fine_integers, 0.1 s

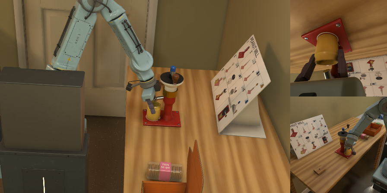R 161 -391 59, -7 -36 -93, 98 -17 -1, 55. Camera -1380 -253 1064, 84 -5 -53, -1 -100 7
16126,-39075,5932,22002,18497,-4323,5472

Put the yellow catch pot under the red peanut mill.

16139,-39277,5833,21996,18498,-4332,4544
